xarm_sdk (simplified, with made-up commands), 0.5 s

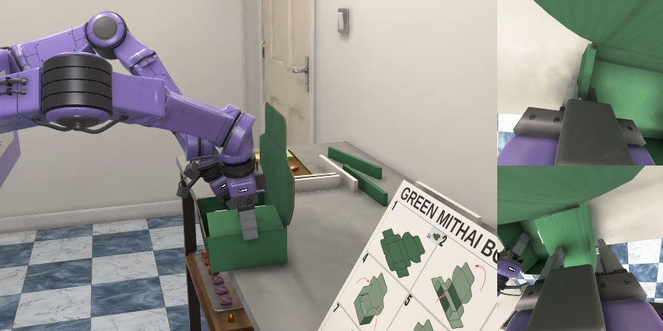R 587 -147 98, 16 25 -96, -5 -96 -26, 66. L 617 75 23, 45 -1 -89, -3 -100 0, 13. Base. Camera 376 -1270 539, 18 94 -27, 98 -20 -3
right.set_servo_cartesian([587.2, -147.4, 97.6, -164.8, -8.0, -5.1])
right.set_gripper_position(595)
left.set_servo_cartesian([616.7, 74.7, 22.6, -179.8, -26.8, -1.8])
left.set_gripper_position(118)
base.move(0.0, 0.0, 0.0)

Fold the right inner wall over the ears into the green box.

right.set_servo_cartesian([606.9, -138.9, 42.7, -172.5, -25.1, -6.3])
right.set_gripper_position(539)
left.set_servo_cartesian([617.7, 72.9, 20.3, -179.8, -27.9, -2.4])
left.set_gripper_position(38)
